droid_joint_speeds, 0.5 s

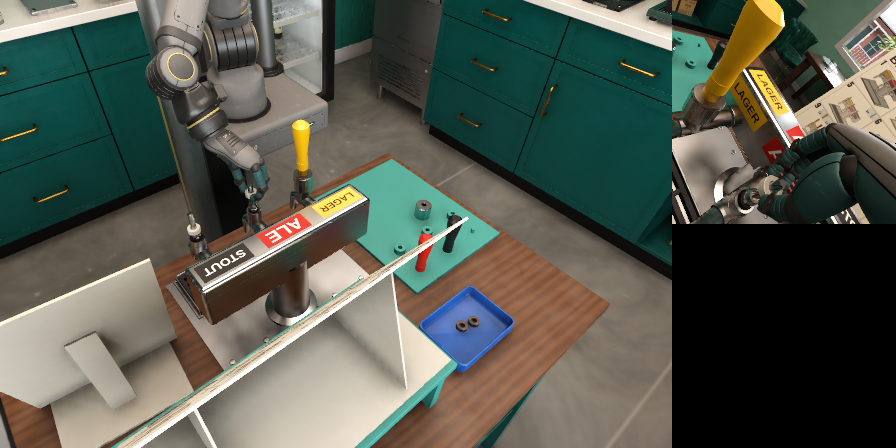R joints 14 11 -30 114 53 50 -96, 420 -186 232, 0 1 -100, 94 34 0, 14, tips 13 26 105, 21 53 106, 6 52 105. Torso joints 554. Base. Camera 968 -458 747, -54 46 -71, 63 77 2

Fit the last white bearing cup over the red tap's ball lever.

[0.02, 0.05, 0.02, 0.03, 0.07, -0.04, -0.09, 1.00, 0.000, 0.000, 0.000, 0.000, 0.000, 0.000, 0.000, 0.000, 0.000, 0.000, 0.000, 0.000, 0.000]
